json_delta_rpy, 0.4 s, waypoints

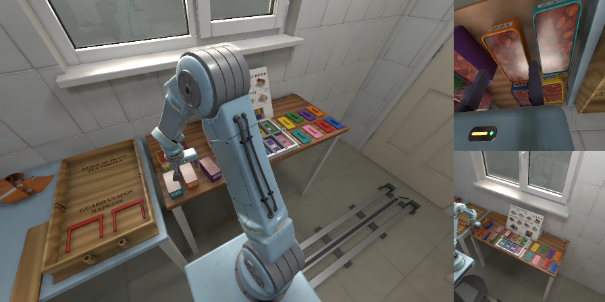R 479 117 96, 0 1 -100, 0 100 1, 64. Base. Camera 11 148 661, 61 -32 -72, -46 -89 0

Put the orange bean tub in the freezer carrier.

{"arm": {"position": {"x": 10.6, "y": -4.0, "z": -35.8}, "rotation": {"roll": 0.0, "pitch": 0.0, "yaw": -0.5}}, "base": {"forward": 0.0, "left": -0.1, "turn_left": 0.0}}
